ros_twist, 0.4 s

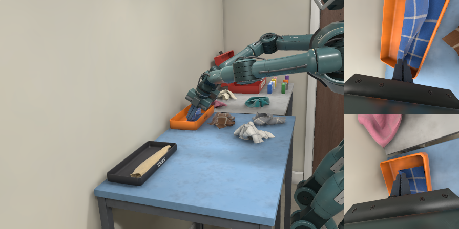R 682 -189 52, 49 -18 -85, -87 -1 -50, 2. L 664 23 59, 52 1 -86, -86 1 -52, 2. Base. Camera 124 1398 499, 40 -87 -28, -92 -40 -7

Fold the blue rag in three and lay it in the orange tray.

right_twist: {linear: {x: -0.024, y: 0.001, z: -0.022}, angular: {x: 0.00, y: 0.10, z: 0.00}}
right_gripper: {position: 0.000}
left_twist: {linear: {x: -0.024, y: 0.000, z: -0.018}, angular: {x: 0.00, y: 0.10, z: 0.00}}
left_gripper: {position: 0.000}
cmd_vel: {linear: {x: 0.000, y: 0.000}, angular: {z: 0.000}}
